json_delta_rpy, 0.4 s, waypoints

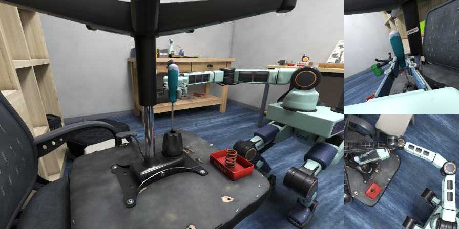R 705 -48 783, 53 85 -1, 85 -53 2, 21. Base. Camera 942 390 886, -45 -83 -33, -88 47 0

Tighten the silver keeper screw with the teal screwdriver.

{"arm": {"position": {"x": 2.0, "y": 0.3, "z": 2.3}, "rotation": {"roll": 0.0, "pitch": 0.1, "yaw": 8.5}, "grip": 0.00}, "base": {"forward": -0.1, "left": 0.0, "turn_left": 0.0}}
